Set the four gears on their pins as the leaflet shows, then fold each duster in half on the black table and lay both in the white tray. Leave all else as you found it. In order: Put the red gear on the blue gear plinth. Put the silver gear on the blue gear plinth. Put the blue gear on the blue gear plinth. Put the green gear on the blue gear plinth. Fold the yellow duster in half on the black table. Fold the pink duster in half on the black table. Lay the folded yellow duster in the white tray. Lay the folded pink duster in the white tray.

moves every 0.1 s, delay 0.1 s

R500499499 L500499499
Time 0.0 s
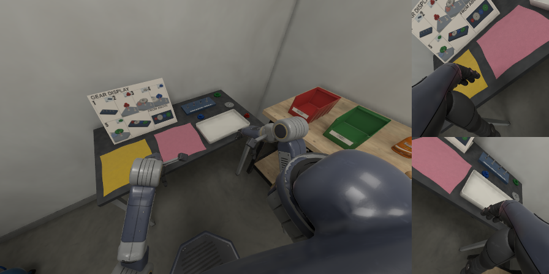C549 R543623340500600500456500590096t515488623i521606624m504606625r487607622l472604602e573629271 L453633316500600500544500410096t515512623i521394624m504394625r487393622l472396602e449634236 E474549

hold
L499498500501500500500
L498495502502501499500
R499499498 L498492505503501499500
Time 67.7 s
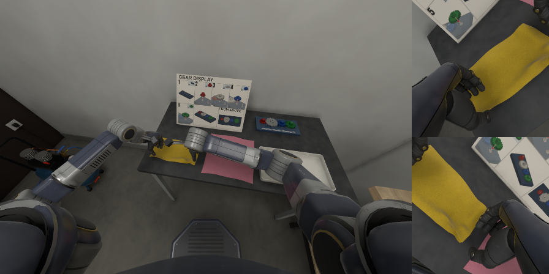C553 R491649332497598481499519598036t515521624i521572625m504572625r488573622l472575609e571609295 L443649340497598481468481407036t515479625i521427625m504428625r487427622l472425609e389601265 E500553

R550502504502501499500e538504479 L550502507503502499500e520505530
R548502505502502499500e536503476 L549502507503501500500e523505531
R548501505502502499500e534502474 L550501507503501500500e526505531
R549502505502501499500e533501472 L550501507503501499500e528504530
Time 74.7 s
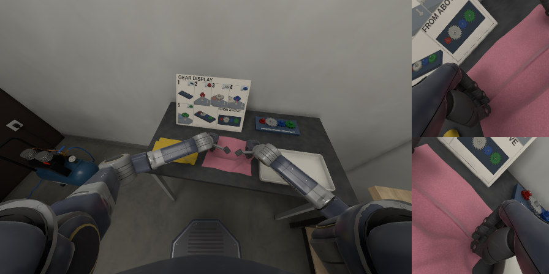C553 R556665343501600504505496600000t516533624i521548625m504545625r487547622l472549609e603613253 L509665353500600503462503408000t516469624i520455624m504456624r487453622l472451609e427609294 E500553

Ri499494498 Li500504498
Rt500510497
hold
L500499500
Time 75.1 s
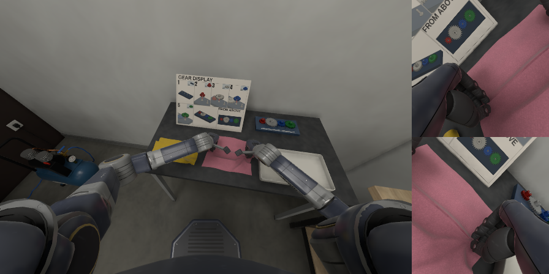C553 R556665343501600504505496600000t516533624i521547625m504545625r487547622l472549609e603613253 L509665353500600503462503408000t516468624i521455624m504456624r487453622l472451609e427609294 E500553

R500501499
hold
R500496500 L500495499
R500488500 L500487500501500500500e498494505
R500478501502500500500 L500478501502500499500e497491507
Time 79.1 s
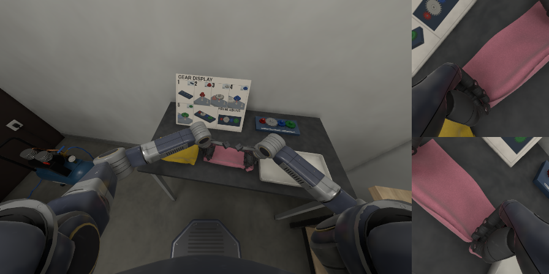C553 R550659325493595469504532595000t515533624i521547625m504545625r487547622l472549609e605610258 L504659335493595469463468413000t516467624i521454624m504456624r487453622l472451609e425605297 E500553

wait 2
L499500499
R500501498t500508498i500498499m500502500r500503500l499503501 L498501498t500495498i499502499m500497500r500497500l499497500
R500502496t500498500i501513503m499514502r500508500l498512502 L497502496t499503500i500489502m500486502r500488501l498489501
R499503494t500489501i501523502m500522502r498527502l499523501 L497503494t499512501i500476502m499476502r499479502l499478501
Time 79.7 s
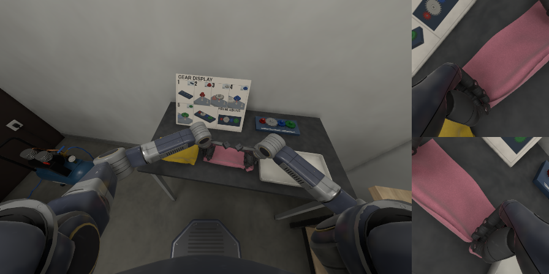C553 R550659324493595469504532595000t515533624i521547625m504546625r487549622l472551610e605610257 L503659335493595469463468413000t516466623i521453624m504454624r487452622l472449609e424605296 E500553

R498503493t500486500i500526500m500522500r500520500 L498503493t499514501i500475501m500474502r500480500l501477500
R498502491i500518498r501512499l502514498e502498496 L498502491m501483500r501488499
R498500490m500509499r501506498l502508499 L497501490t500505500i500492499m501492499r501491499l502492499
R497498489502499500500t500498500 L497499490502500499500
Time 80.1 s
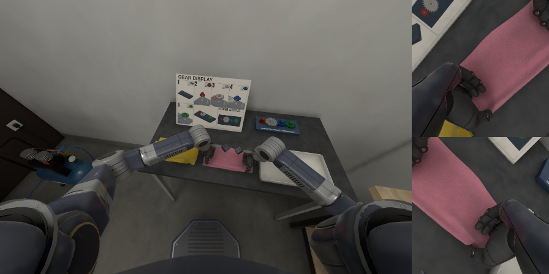C553 R550661321493595469504532595036t515521624i521573625m504570625r488570622l472574610e606610254 L503661332493595469463468413037t515479624i521427626m504427626r487430622l472425610e423607294 E500553

R497496489504500499500r500504500 L498495490504500499500i500499500
R497491491506500499500 L498490491506500499500
R497485493507500499500 L497485492507500498500
R494477496506500499500 L494477496506499498500
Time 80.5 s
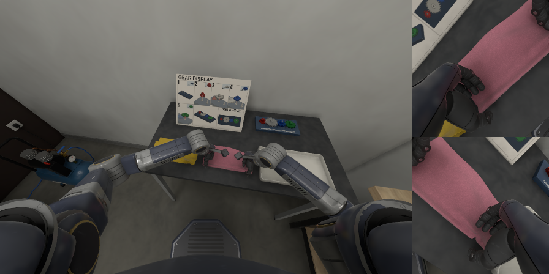C553 R549658318494597476504524597040t515519624i521575625m504574625r488575621l473577610e607610249 L502658328494597476463475410040t515481624i521426625m504426625r488426622l473423609e419609291 E500553

R488473500504499499500 L487473499504499499500e487492501
R472481504504499499500 L471481503504499500500e475493491
R457492507504499498500 L455493506504499500500e465498476
R449498508505498498500 L448499506505499499500e461500467
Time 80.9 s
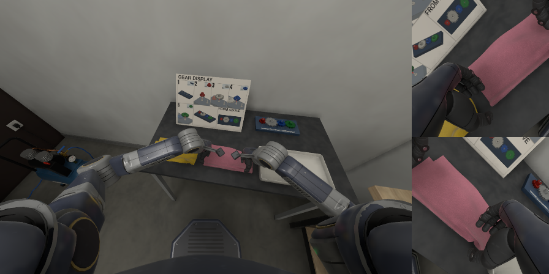C553 R539649319496598483503517598040t515519624i521575625m504574625r488575622l473577610e601613259 L492649329496598483464483408040t515481624i521426626m504426625r488426622l473423609e408607286 E500553

R447501508505498499500 L447501505505499499500e463499463
R448502507505499500500 L448501505504499499500e466496461
R449502507505499500500 L449501506504499499500e470494461
R449502508505499499500 L448502506505499500500e473492461
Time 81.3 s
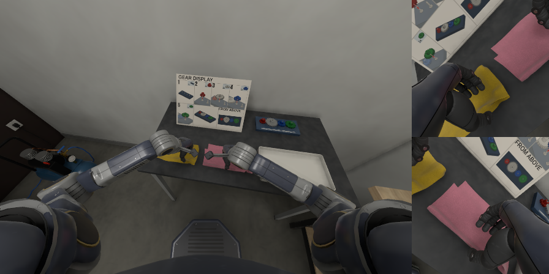C553 R517650323498599490501510599040t515519624i521575625m504574625r488575622l473577610e587617275 L470650332498599490465490407040t515481624i521426626m504426625r488426622l473423609e394605269 E500553

R449502508505499499500 L448502506505499499500e476490462
R449501508505498500500e460495531 L448502506504499499500e480489464
R449501507505498500500e460492528 L449501506504498499500e484488467
R452501507505499500500e459491523 L452501505504498500500e487487471
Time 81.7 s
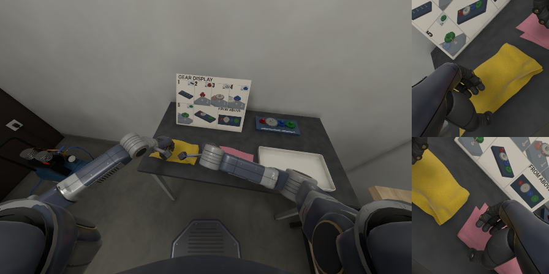C553 R495651328500600496500504600040t515519624i521575625m504574625r488575622l473577610e568615289 L447651335499600497467497406040t515481624i521426626m504426625r488426622l473423609e385600252 E500553

R457502506505499500500e463492517 L457503505504499500500e490489476
R470508504504499500500e474496509 L469508503504499499500e496496482
R483513502504499500500e486500502 L482513501503499500500
R493510500 L493509500
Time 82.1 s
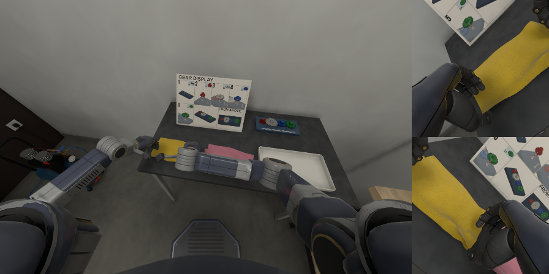C553 R479654331501600503498498600040t515519624i521575625m504574625r488575622l473577610e556613294 L430654338501600503469503405040t515481624i521426626m504426625r488425622l473423609e383598243 E500553

L500503500501500500500
hold
L501499499
hold
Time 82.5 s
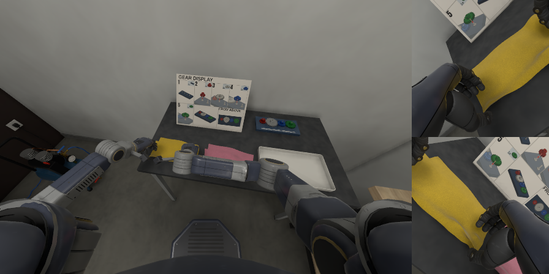C553 R477656331501600504498496600040t515519624i521575625m504574625r488575622l473577610e556614294 L429655338501600504469504405040t515481624i521426626m504426625r488425622l473423609e383599243 E500553

hold
R502499499 L502499499
hold
R502500499
hold
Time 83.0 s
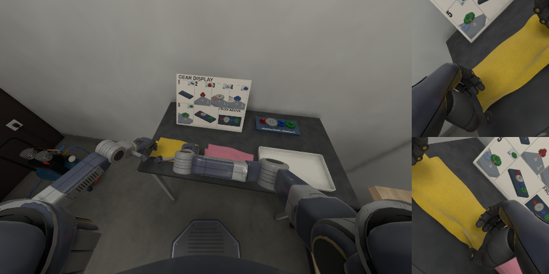C553 R478656331501600504498496600040t515519624i521575625m504574625r488575622l473577610e556614293 L429655338501600504469504405040t515481624i521426626m504426625r488425622l473423609e383599243 E500553

hold
L501499499
R502505502500501500500 L503505504500501500500
R504516507500504500500 L506516514500504500500
R505521507500505500500 L506521516500505500500
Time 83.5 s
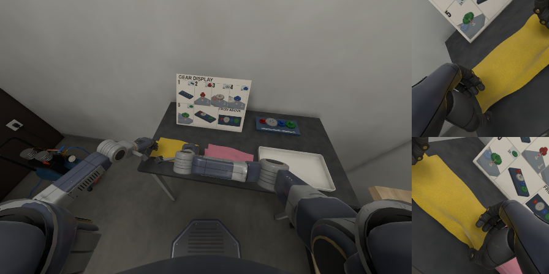C553 R478659332501600504501496600040t515519624i521575625m504574625r488575622l473577610e556615293 L430659341501600504466504406040t515481624i521426626m504426625r488425622l473423609e384600247 E500553

R503517504 L504517508
R501511500 L502511500
R501507498 L501506498
R501504498 L500503498
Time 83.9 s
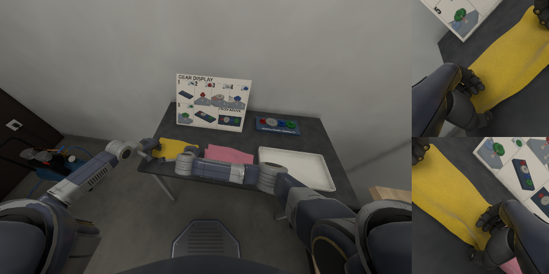C553 R479665333501600504503496600040t515519624i521575625m504574625r488575622l473577610e556616291 L431665343501600504464504407040t515481624i521426626m504426625r488425622l473423609e385601249 E500553

R501502499 L500502499
R501503500 L501503499
hold
hold
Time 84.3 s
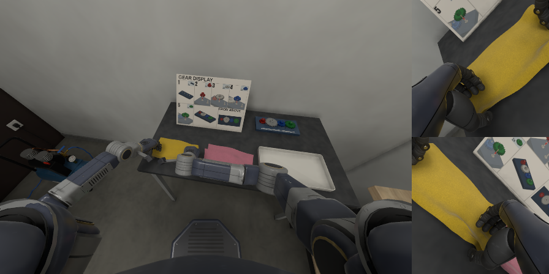C553 R479665334501600504503496600040t515519624i521575625m504574625r488575622l473577610e555616291 L431665344501600504464504407040t514480624i521426626m504426625r488425622l473423609e385602249 E500553

hold
R501501501t500505500i500495500m500495500r500495500l500497500 L501501501t501495500i500505500m500505500r500506499l500504500
R502500502 L501500502
R502500503i500495500m500495500r500495500l500497500 L501500503i500506500m500505500r500506500l500504500
R502500504t500505500i500495500m500495500r500495500l500496500 L501500504t500495500i500506500m500505500r500505500l500504500
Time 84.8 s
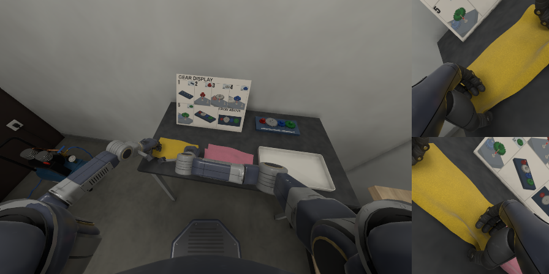C553 R479665334501600503503497600035t515520624i521570625m504570625r488570622l473575610e556616291 L431665344501600504464504407034t515479624i521430626m504430625r488431621l473427609e385601250 E500553

R502500504t500505500i500495500m500495500r500495500 L502500504t500495500i500506500m500505500r500505500l500504500
R502500504i500495500m500495500r500495500l500496500e501497503 L502500503t500495500i500506500m500505500r500505500l500505500
R502501504t500506500i500495500m500495500r500495500l500495500e501497503 L502500503t500494500i500506500m500505500r500505500l500505500
R502501504t500506500i500495500m500495500r500495500l500495500e501498502 L502500503t500493500i500506500m500505500r500505500l500505500
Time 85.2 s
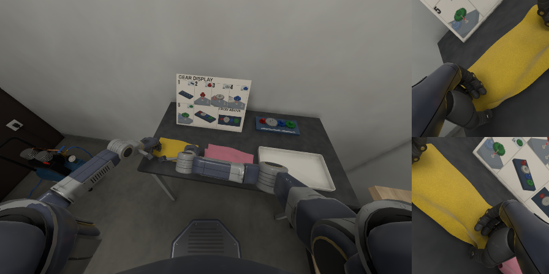C553 R479665336501600504503496600026t515523625i521564625m504564625r488564622l472570610e556615292 L431665346501600504464504407025t515477625i521437626m504436625r488437622l472432609e386602252 E500553

R502501503t500506500i500495500m500495500r500495500l500494500 L502500503t500493500i500506500m500505500r500505500l500506500
R503501504t500508499i500495500m500495500r500495500l500494500 L501500503t500492500i500506500m500505500r500505500l500506500
R503501504t500509499i500495500m500495500r500495500l500494500 L501501504t500492499i500506500m500505500r500505500l500506500
R502501504t500509499i500494500m500495500r500495500l500494500 L501501504t500491499i500507500m500505500r500505500l500506500
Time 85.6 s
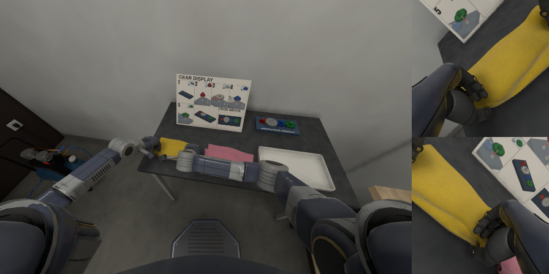C553 R480665337501600504503496600017t516526625i521558626m504558625r488558622l472562610e556615293 L432665347501600504464504407014t515472626i521444626m504442626r488443622l472439609e386602253 E500553

R502501504i500494500m500495500r500495500l500494499 L502501504t500489499i500507499m500506500r500505500l500506500
R502501504t500506500i500494500m500495500r500495500l500494499 L502500504i500506498m500506500r500505500l500506500
R502500504t500507500i500494499m500495500r500495500l500494500 L501500503t499491499m500506500r500505500l500506500
R502501504t500508499i500494498m500495500r500495500l500495500 L501501503t499494498i500502499m500501499r500505500l501505500
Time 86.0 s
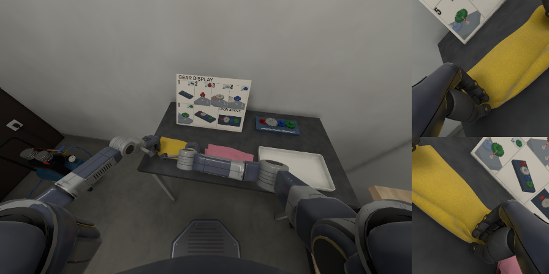C553 R480665339501600504503496600007t515530625i521552626m504551625r488552622l472555609e556615293 L432665349501600504464504407002t516467626i521450625m504449626r487449622l472447610e386602255 E500553

R502501504t500510499r500496500l501495500 L501501504t500489497i499505499m500501499r500503500
R502501504t500508498i500499500m500499499 L501501504t500485495i499507497m500502498
Rt500513497i499498500m500498499 Lt501483495i499509497m500504499
Rt501518495i499495498m500496498l500499500 Lm500504498
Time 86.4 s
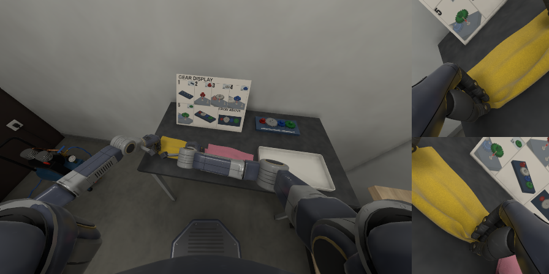C553 R480665340501600504503496600003t515531626i521548625m504550626r488547622l473549609e556614294 L433665350501600504464504407000t515466626i521452625m504450625r487453622l473451610e386602256 E500553

Rt501519494i499493497
Rm501495498
hold
hold
L500501500
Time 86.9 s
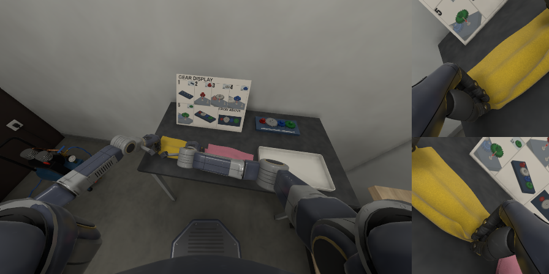C553 R480665340501600504503496600001t515532626i521546624m504549626r488547622l472549609e556614294 L433665350501600504464504407000t516465626i521452625m503451625r487453622l473451610e386602256 E500553

R502499501 L500499501
R502493502501500500500 L501494502
R502486504 L502487504502500500500e496493504
R502478507502500500500 L503478507503500500500e495490506
R502472509503500500500 L503471509503501500500e497490508
